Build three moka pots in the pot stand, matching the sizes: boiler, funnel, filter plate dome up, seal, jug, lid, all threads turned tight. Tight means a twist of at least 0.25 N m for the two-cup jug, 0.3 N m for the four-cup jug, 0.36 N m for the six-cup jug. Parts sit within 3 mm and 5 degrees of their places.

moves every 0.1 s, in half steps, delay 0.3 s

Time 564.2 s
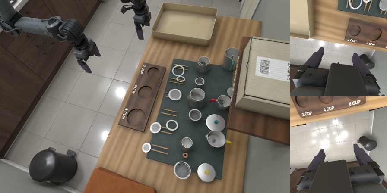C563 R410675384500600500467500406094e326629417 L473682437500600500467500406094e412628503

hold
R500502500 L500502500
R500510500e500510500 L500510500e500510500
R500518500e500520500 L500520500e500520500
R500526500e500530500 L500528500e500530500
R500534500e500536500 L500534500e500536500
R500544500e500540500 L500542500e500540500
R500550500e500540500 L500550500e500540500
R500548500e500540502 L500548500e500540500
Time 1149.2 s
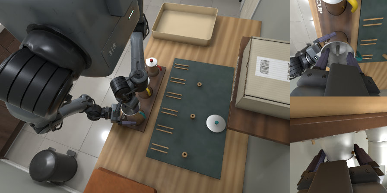C563 R456726333596528501499500600094e391636299 L454705332501600500584499446058e468650412

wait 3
R488496500 L500480500
R473490498 L502458500500498500476
R447480501 L502436500500478500500
R429470502 L512426498500452500500
R421468501 L518454499502426500500
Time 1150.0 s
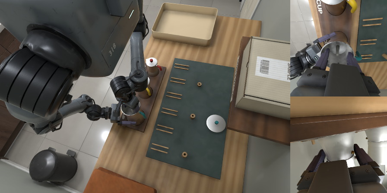C563 R454725332596528501499500600094e390635299 L454702332500600500584499446058e461648413

R427468498 L524490498502408500500
R447476499 L530506497500398498500
R468486501500502498500 L528510497500396498500
R486494502 L528510497500396500500
R496498501 L528510499498396500500
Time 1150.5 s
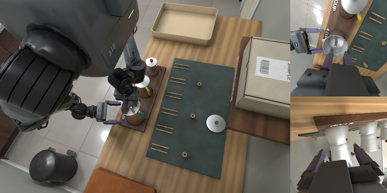C563 R437718332596528501499500600094e382629300 L458691332500600500600500496034e454646414

L526508498498396498500
L526508498500398500500
L526510498500398500500
L530510497500396500500
L534512496500396500500
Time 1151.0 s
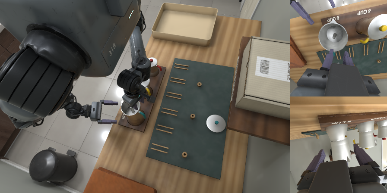C563 R432716333596527501499500600094e380627302 L466693331500600500550500587034e466649418

L536512496500398500500
L538514498500398498500
L544514497500398498500
L552516495498398500500
L560520494498398500500
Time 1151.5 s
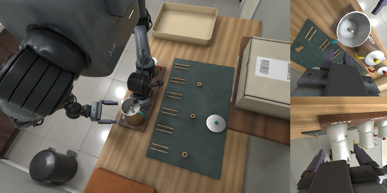C563 R432716332596527501499500600094e380627302 L474696330500600500463500593034e472649419

L570524494500400500500
L584528492500400500500
L598532490500408500500
L608536490500416500500
L614536489500430498500
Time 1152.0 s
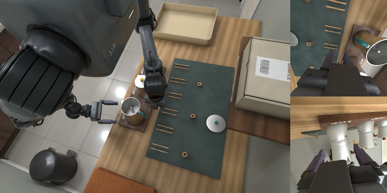C563 R432716333596527501499500600094e380627302 L489701329500600500402500521034e477650419

L616538489500444498500
L618538488500450500500
L618538488500452500500
L615540487500458498500
L613544483500464498500
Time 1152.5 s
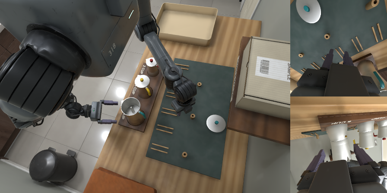C563 R432716333596527501500500600094e380627302 L519711327500600500414500449034e479651407

L608548476500478498500
L599550471500492498500
L573540476
L544526483
L519514491
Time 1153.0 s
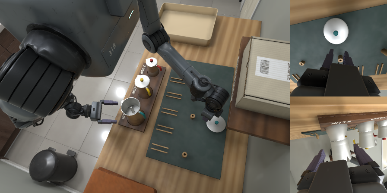C563 R432716333596527500500500600094e380627302 L550724322499600500438500421034e491648387

hold
hold
hold
hold
L500506502
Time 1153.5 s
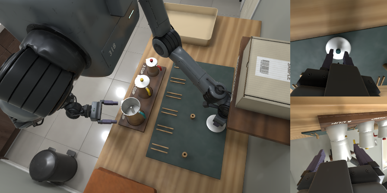C563 R432716333596527501499500600094e380627302 L561730318500600500439500421034e501644378

L499514504
L498518502e511498504
L498518500e513496504
L500516502e510496498
L500514498500500500478e505498495
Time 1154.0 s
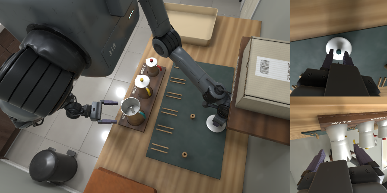C563 R432716333596527501499500600094e380627302 L561732319500600500439500421034e501644378

hold
hold
hold
hold
hold
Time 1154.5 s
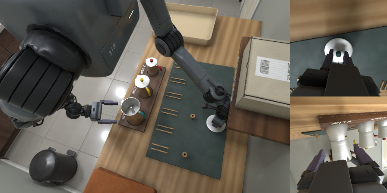C563 R432716333596527501499500600094e380627302 L561735319500600500439500421029e504643378

hold
L500500500500500500494
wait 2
L487486504
L471468509
L440450514
L416436516
L397434515
